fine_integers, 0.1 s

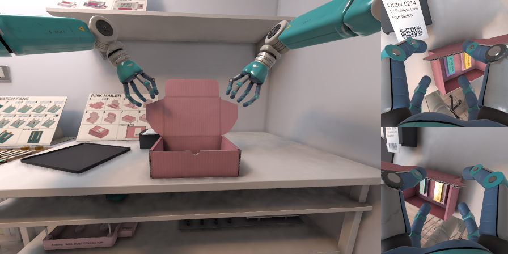R 678 -82 1021, 16 55 -82, -45 -70 -55, 66, tips 0 -40 123, 40 0 123, 0 39 123, -40 0 123. L 617 243 1021, 35 -44 -83, 67 -51 55, 66, tips 0 39 123, 39 0 123, 0 -39 123, -40 0 123. Base. Head 9 10. Camera 170 14 992, 97 15 -17, 15 -99 0
67770,-8184,102105,-24524,6478,-188,6557,0,-3963,12295,3959,0,12331,0,3934,12331,-3950,0,12288,61723,24275,102110,23127,10894,1781,6556,0,3946,12327,3938,0,12300,0,-3949,12281,-3951,0,12280,0,0,0,1544,1671

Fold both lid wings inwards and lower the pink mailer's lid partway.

67804,-7975,101730,-24530,6501,-206,6591,0,-3972,12293,3978,0,12328,0,3944,12330,-3971,0,12286,61800,24053,101728,23127,10906,1782,6521,0,3954,12325,3955,0,12296,0,-3966,12278,-3924,0,12271,-20,0,1,1545,1673
